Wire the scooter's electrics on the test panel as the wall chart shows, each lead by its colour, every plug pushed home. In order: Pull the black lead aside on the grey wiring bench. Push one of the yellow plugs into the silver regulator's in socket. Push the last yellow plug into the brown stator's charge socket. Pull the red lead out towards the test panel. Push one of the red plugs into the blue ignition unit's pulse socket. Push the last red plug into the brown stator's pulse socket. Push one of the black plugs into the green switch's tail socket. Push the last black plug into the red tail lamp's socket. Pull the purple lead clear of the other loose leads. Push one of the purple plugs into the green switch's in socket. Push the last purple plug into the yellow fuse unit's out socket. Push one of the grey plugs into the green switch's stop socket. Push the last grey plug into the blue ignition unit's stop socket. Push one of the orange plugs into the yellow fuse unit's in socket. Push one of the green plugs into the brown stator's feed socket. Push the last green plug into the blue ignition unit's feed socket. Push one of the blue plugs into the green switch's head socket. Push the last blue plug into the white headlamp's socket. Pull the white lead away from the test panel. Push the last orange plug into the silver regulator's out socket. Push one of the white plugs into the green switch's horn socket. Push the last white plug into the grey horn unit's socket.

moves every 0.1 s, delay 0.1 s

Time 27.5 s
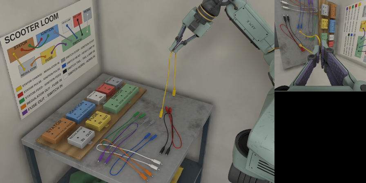C533 R533626512445583513426445539002e627640482

hold
hold
hold
hold
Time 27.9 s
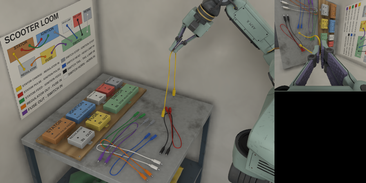C533 R533626512445583513426445539002e627640482

hold
hold
hold
hold
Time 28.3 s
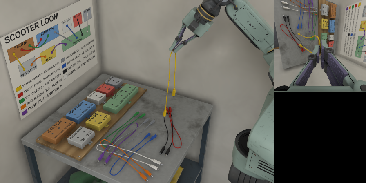C533 R533626512445583513426445539002e627640482

hold
hold
hold
hold
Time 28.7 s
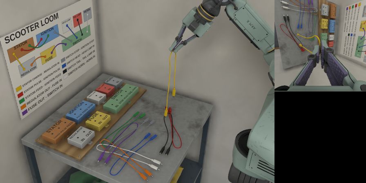C533 R533626512445583513426445539002e627640482

hold
hold
hold
hold
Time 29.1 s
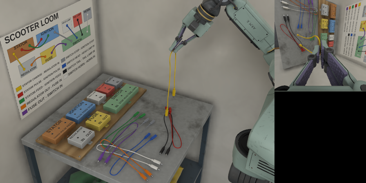C533 R533626512445583513426445539002e627640482

hold
hold
hold
hold
hold
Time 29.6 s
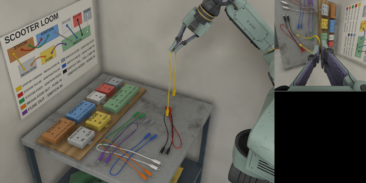C533 R533626512445583513426445539002e627640482

R504500504502497498500
R510500509504494497500
R516501514506491495500
R521502519509488493500
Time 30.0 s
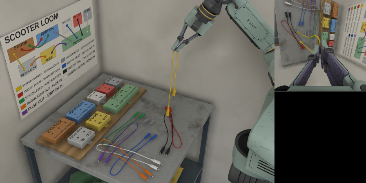C533 R536626515447584513423446532002e626640483

R526505524511485491500
R531509528512482489500e502503500
R533513529512480488500e506496494
R533515529511480488500e508496492
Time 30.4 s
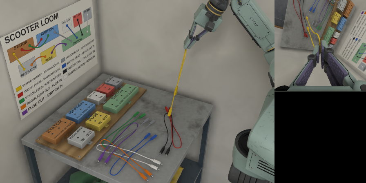C533 R548629526455588515411454503002e627642483

R534518529511480488500e510497491
R533521529511480488500e509501494
R529521526509482490500e507506498
R523519521507485492500
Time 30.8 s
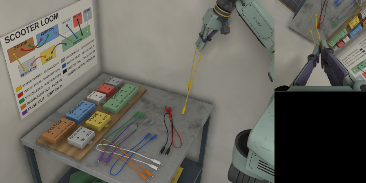C533 R563637538466592517409472469002e631641480

R517515515505489493500
R511513509503492495500
R500515498502495497500
R488521487
